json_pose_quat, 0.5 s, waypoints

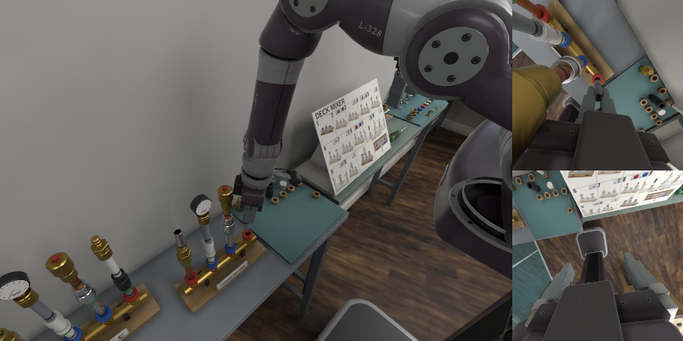R 327 -125 383, 0 0 -100, 0 -100 0, 94. L 448 291 153, 9 8 -99, 64 -77 0, 14. Base. Camera 124 585 677, 54 -53 -65, -69 -72 1
{"right": {"position": [0.327, -0.125, 0.383], "rotation": [0.000, 1.000, 0.000, -0.001], "gripper": 0.094}, "left": {"position": [0.448, 0.291, 0.153], "rotation": [0.021, -0.938, -0.340, -0.058], "gripper": 0.014}, "base": [0.000, 0.000, 0.000]}

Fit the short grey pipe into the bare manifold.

{"left": {"position": [0.448, 0.290, 0.139], "rotation": [0.020, -0.938, -0.341, -0.058], "gripper": 0.000}}
